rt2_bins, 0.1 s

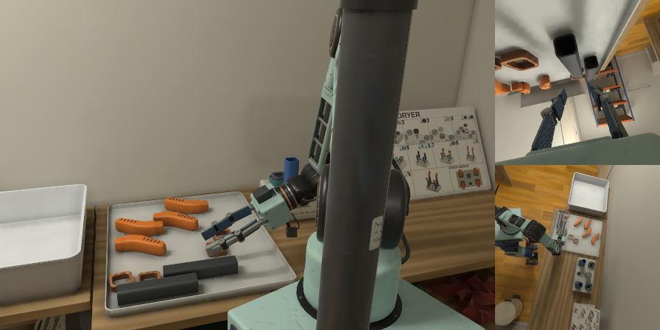R 440 -6 98, 29 85 -44, -95 31 -3, 54. Base. Camera -317 415 608, 77 -52 -35, -56 -83 1

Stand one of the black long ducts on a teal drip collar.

0 128 129 124 128 129 128 156 128 128 128
